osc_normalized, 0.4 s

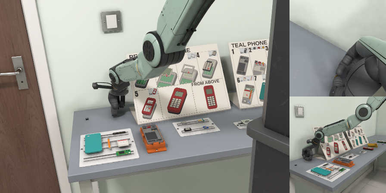R 779 -32 799, 5 10 -99, 90 -44 0, 0, tips 22 44 129, 24 69 131, 8 52 90, -13 49 79. Base. Camera -328 462 1350, 80 -48 -37, -53 -84 -6

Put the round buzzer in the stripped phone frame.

[0.001, -0.002, 0.016, 0.000, 0.000, 0.000, 1.00, 0.003, 0.004, -0.008, 0.005, -0.018, -0.007, 0.000, 0.001, -0.006, 0.000, 0.000, -0.007, 0.000, 0.000, 0.000]
